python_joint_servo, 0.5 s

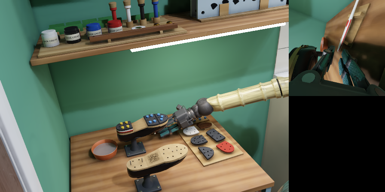R joints 108 28 63 95 -4 -19 13, 813 156 42, 14 90 -41, -7 -40 -91, 24. Torso joints 401. Base. Camera -200 464 792, 86 -20 -46, -28 -96 -10
arm.servo_j([1.891, 0.484, 1.103, 1.662, -0.077, -0.334, 0.226])
arm.gripper.move(0.024)
torso.move(0.401)
base.move(0.000, 0.000, 0.000)

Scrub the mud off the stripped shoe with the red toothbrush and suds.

arm.servo_j([1.860, 0.447, 1.120, 1.633, -0.073, -0.314, 0.214])
